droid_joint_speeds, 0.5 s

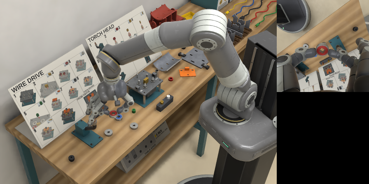R joints -11 26 -56 116 12 61 -57, 439 -278 1072, 1 0 -100, 94 -33 1, 28, tips 0 -28 159, 30 96 176, 0 23 160, -30 96 176. Torso joints 836. Base. Camera 954 731 2221, -39 -62 -68, -85 53 0

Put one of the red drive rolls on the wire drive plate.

[-0.01, -0.38, -0.36, 0.21, -0.37, 0.04, 0.10, 0.91, 0.000, 0.000, 0.000, 0.000, -0.003, 0.002, 0.000, 0.000, 0.000, 0.000, -0.002, 0.001, -0.001, 0.000, 0.000, 0.000]
